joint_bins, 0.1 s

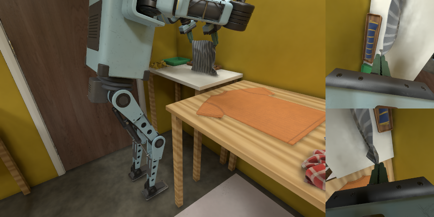R joints 88 39 -70 114 58 -96 -22, 506 -164 1011, 38 0 -92, 92 -1 38, 2. L joints 95 23 -78 105 59 -95 -14, 508 57 1012, 38 -1 -93, -93 1 -38, 2. Torso joints 477. Base. Camera -351 -909 1127, 46 77 -44, 84 -54 -6

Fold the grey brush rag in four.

124 130 127 134 127 128 132 7 125 129 126 134 126 127 133 6 128 128 128 128
